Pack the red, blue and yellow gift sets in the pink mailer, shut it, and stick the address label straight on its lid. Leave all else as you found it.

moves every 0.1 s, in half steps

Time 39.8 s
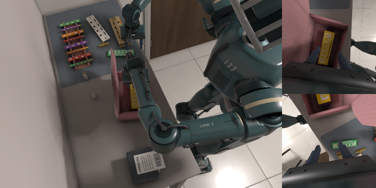C560 R486722444500600500400500491058e536658500 L489727393498597524600500508058e513664309

B499500500
B491497500
B478491501
B464485501
B455482501
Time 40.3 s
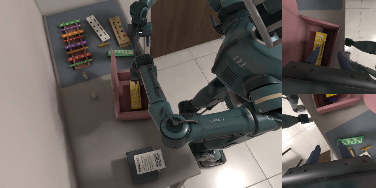C560 R496722449500600500400500491058e544658504 L500727398498597524600500508058e522665313

L503498501 B452481501
B456482501
B465486501
B478492501
hold
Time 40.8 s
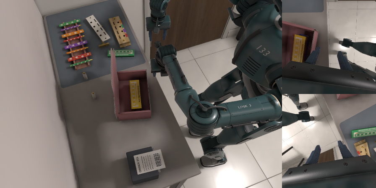C560 R515722458500600500400499491058e564658514 L519727407498597524600500509058e543664322

hold
hold
hold
hold
hold
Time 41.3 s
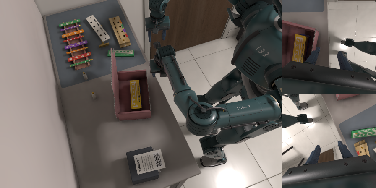C560 R514722457500600500400500491058e564658514 L518727406498597524600500509058e542664322

hold
R488486479497500502460 L488490477503500501468
R474470457493498504460 L477480451504500500500
R464458437492498507460 L465472427504500500500
R458450427489498509460 L458468415507500500500
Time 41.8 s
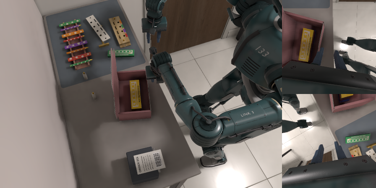C560 R508715447496600495401496490032e559656509 L513722394498596527600500509030e545664313

R453446423489498509464 L455464410508500502500
R454446420489498509500e458476453 L457466409507500500500e529488436
R454448420489498509500e463474455 L457464409507500500500
R453446423487498510500 L457464409507500500500
R455446422487498510500 L455464410507500500500
